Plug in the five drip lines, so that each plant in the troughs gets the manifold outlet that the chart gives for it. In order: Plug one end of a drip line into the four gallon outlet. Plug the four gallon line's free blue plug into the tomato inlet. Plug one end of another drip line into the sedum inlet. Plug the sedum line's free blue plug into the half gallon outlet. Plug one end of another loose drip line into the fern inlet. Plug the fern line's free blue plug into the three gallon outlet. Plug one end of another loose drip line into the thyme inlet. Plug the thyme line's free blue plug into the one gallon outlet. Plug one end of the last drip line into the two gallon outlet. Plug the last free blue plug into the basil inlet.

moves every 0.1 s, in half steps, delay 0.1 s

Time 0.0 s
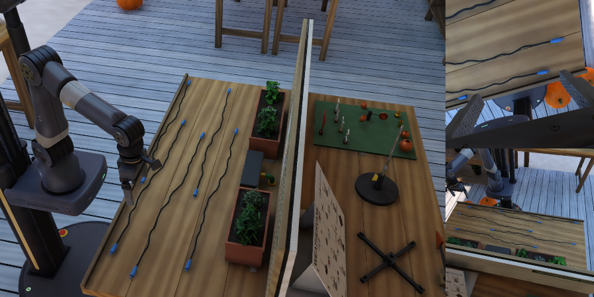C542 R441737468500600500479500402110e374657514

hold
B501503500
B503512500
B506525500
B508538500
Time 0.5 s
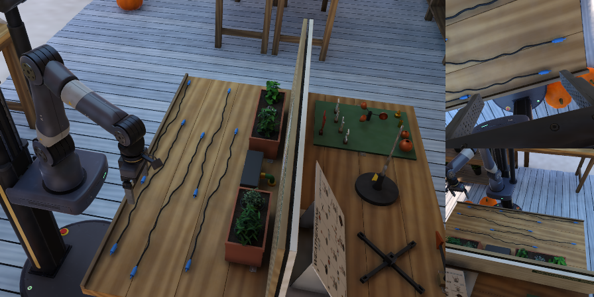C542 R442737470500600500479500402110e375657515

B510547500
B512553500
R500500500 B514559500
B515562499
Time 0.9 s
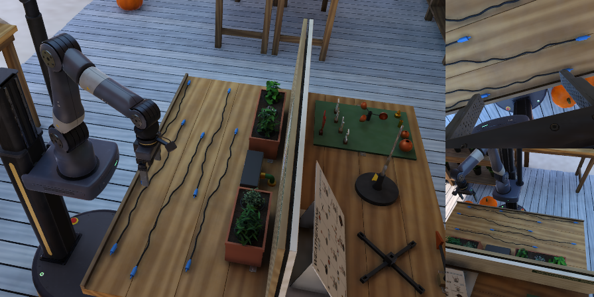C542 R450737487500600500479500402110e383657533

B515562499
B514560500
B512553500
B511547500
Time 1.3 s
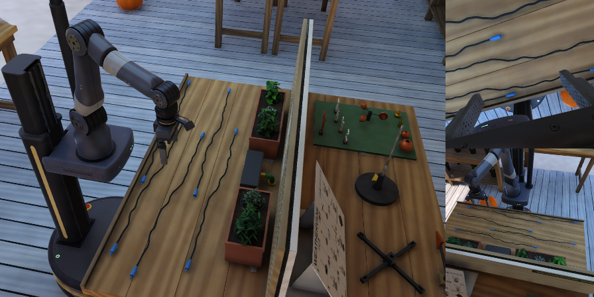C542 R463737515500600500479500402110e395657558

B508536500
B506525500
B503513500
hold
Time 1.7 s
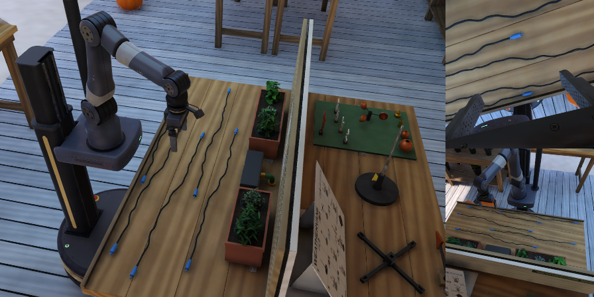C542 R469737528500600500479500402110e402657573

hold
hold
hold
hold
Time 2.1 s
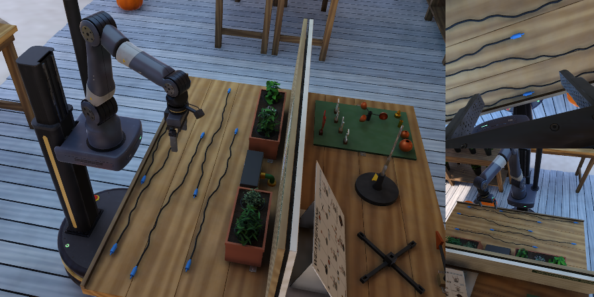C542 R469737528500600500479500402110e402657574

hold
R499502496500502500460
R503512478499512498460
R505524456499522496460
R507534436498530494460
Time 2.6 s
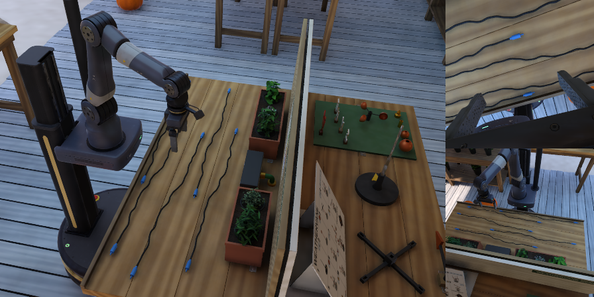C542 R469738526501600500476500403100e403657573

R508540427498536494460
R509542424498538494460
R509540424496536495460
R507540425496536495460
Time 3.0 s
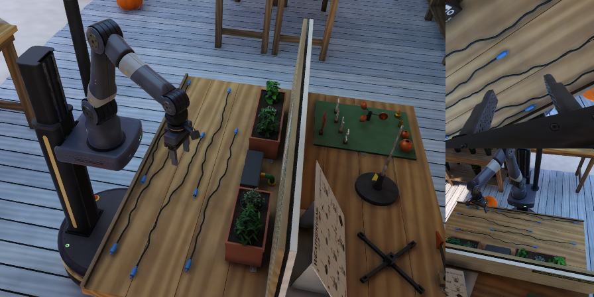C542 R471747512504600498452500412064e409660565

R508540427496536495500
R509542424494538496500
R508538427494536496500
R507540425494536496500
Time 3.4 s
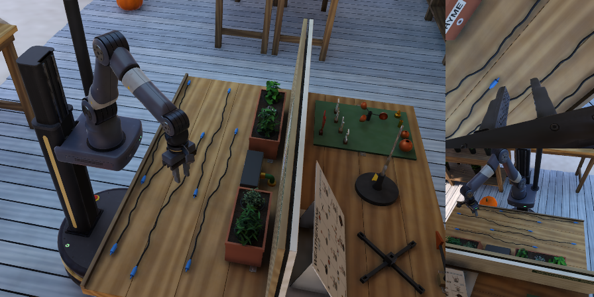C542 R473756495506600494430500428028e415666555

R507540425494536496500
R508540427494538496500
R508538427494536496500
R507540425492536496500
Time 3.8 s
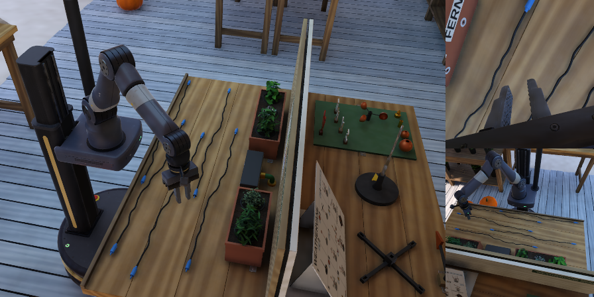C542 R475763481507599489415500447024e421673544

R506542428493536498500
R506544430493536498500
R505544430493536498500
R505548430493538498500
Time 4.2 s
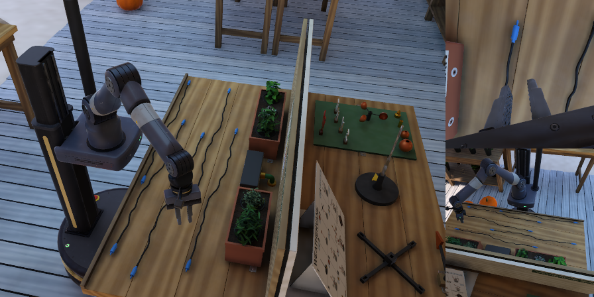C542 R476773465505599484404500473024e426683534

R506550434493536498500
R505554437494536500500
R502554442492536501500
R500548453492532501500
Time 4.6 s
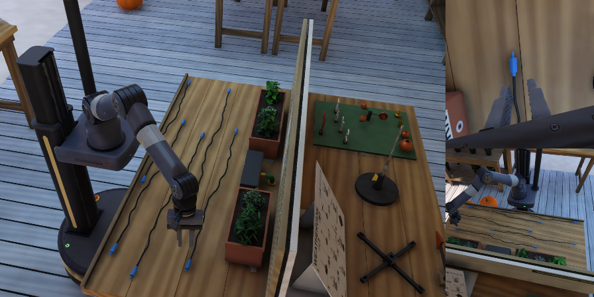C542 R478785448499598478400500504024e432697524

R501538468494526500500
R500520483497516499500
hold
hold
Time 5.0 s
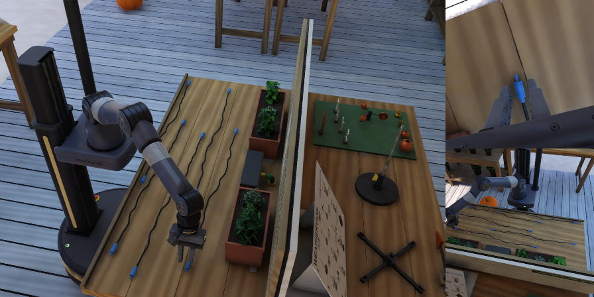C542 R478794440494597475403500523024e435709519

hold
hold
hold
R499496503
hold
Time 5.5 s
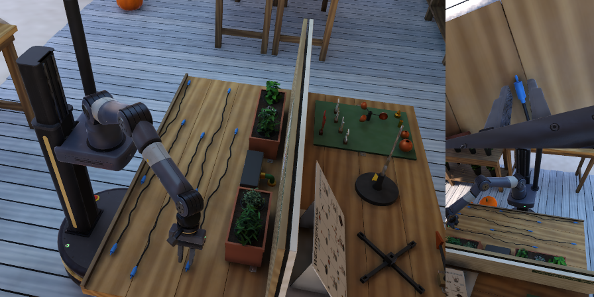C542 R478794440494597475403500523024e435709519

R499496503
hold
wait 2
R502512506
R506526511500502500500
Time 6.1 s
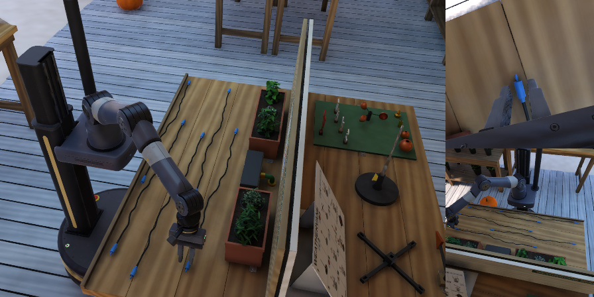C542 R478793440494597475403500523024e435708519

R506534511
R505534509498502501500
R502530506
R501522504500502500500
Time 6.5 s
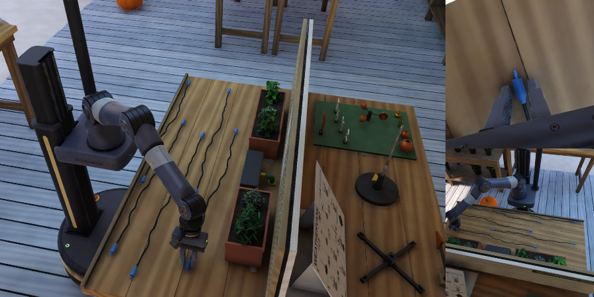C542 R480801442493597475403500525024e436711519

R499512503
hold
R499504503500500500476
hold
hold
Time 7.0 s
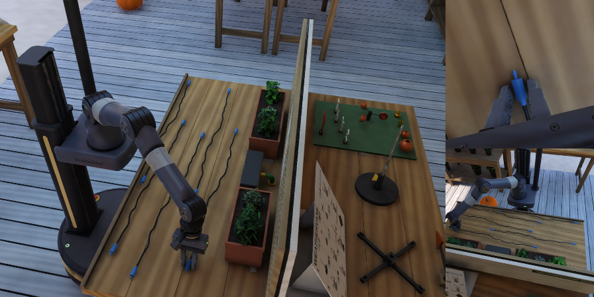C542 R480803442493597475403500526024e437713518

hold
hold
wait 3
R496478508
R500456517500498500500
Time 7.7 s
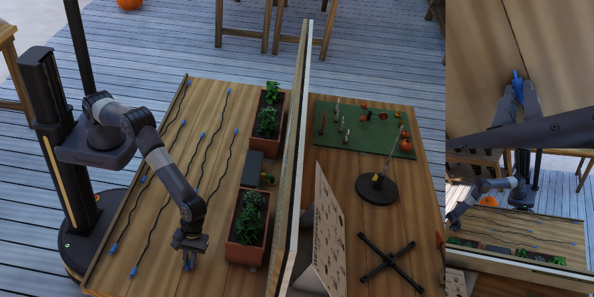C542 R480803442494597475403500526012e437713518

R507442536500488500500
R513448553500476500500
R515460565500468500500
R515474571502466499500
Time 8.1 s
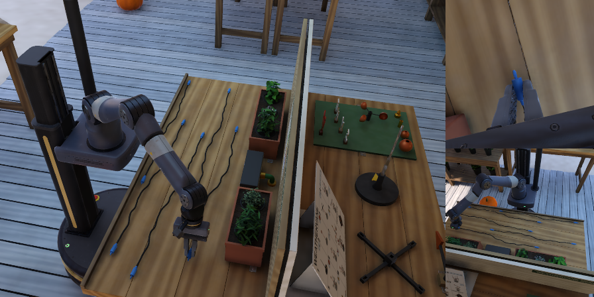C542 R482793449496596474401500516012e436702524

R519484576502464499500
R518490579500462500500
R517496577500462500500
R518498579500462500500
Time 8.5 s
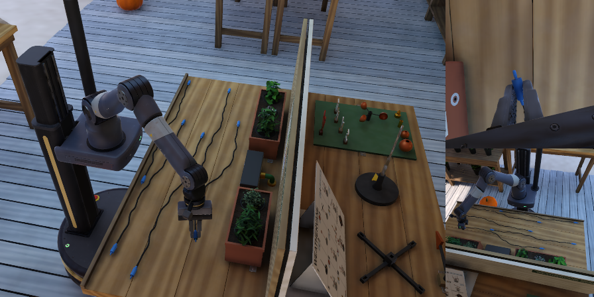C542 R485789463502597474400500493012e435690533

R520500578502462499500
R520500578502462499500
R517500577500464500500
R518500579500464500500
